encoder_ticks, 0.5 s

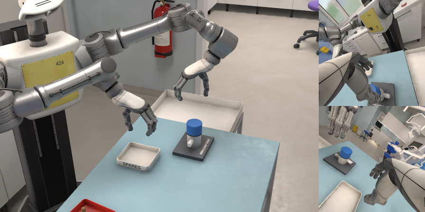R joints 94 35 -65 102 -116 75 -119, 571 102 168, 9 5 -99, 88 47 10, 59, tips 12 13 134, 25 88 136, 7 89 135, -11 89 131. L joints 93 80 -77 90 144 -96 -86, 557 359 202, 1 0 -100, 52 86 0, 83, tips 11 -1 134, 25 -101 136, 7 -101 135, -11 -101 131. Torso joints 626. Base. Camera 1501 -565 911, -67 54 -50, 64 77 -2
3120,2450,1307,3204,726,2898,696,59,12,13,134,25,88,136,7,89,135,-11,89,131,3106,2959,1171,3073,3682,960,1067,83,11,-1,134,25,-101,136,7,-101,135,-11,-101,131,626,0,0,2048

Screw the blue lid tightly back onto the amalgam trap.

done
